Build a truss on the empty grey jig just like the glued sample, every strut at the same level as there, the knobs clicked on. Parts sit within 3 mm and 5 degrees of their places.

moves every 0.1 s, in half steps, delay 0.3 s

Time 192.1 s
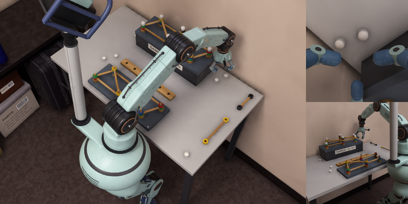C556 R590866549507600505408504540046t500469632i527516633m473516633e525764493

R518564514502490499500
R508542507
R502526503
R498512501
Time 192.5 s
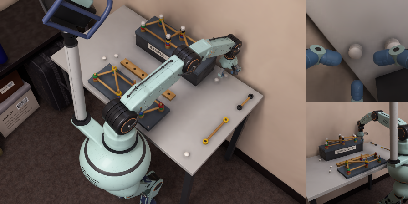C556 R599883554505600507403504523046t500469632i527516633m473516633e533788497

hold
hold
hold
R501514502499498498500t500510500i489494500m510494500
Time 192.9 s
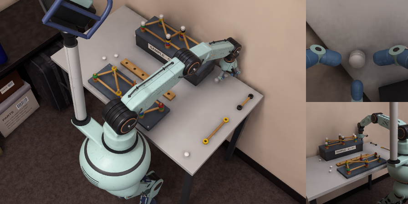C556 R600888554506600507403504522046t500469632i527516633m473516633e534793497

R502528503
R501528504t500510500i489494500m510494500
R502518503t500510500i491495499m510494499
Rt500508500i495497500m505497500
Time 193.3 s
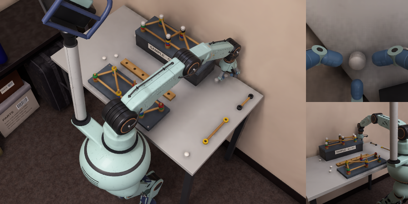C556 R600890554507600507402505521037t500474632i523513633m477514633e534794498

R500502500t500498500i499500500m501500500
Rt500502495i490494492m510494492
Rt500510490i481488483m519489483
R500500500t500517487i476486477m525486477
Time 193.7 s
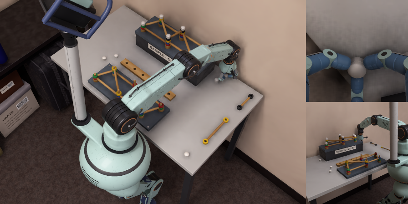C556 R600893555507600507402505521020t500483634i516509634m484509634e535798498

R500488500t500516489m523488480
R499472498t500513492i479490483m518489486
R494450495500504500500t500510494i480492486m514490489
R484432489500510500500
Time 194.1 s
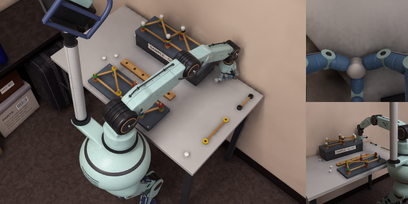C556 R600893555507600507402505521018t500482630i516507632m487508631e535798498

R470424477500518500500t500511493i480491484m516489487
R455430467498526501500
R438452454500536503500t500513491i478490481m518488484
R426474446500544503500t500515490i476488478m520487482
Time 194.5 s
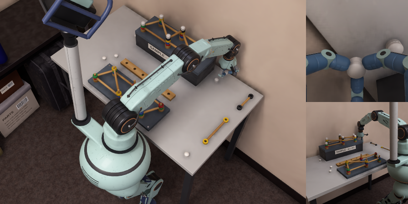C556 R598881553508599507404506526018t500481631i515507632m486508631e533787497

R418488442500548503500i475488477m521487481
R412496441498550504500
R411500439498552504500m521486481
R412502441498552504500
